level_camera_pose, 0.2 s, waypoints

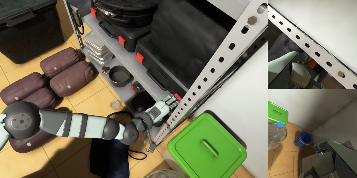R -105 414 -329, 0 100 0, 99 0 -12, 81, tips 13 -10 103, 18 89 104, 3 90 105, -11 90 102. L 163 618 244, 53 73 43, -57 68 -46, 81, tips 13 11 103, 18 -87 105, 4 -88 106, -10 -89 102. Camera 650, 4 88 47, 100 -4 0
R474603168500600500599500488081t500500500i500500500m500500500r500500500 L541654311553573543443568454081t500500500i500500500m500500500r500500500

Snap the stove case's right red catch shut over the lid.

L542653312552574543443567453081i500496498m500493498r499496499
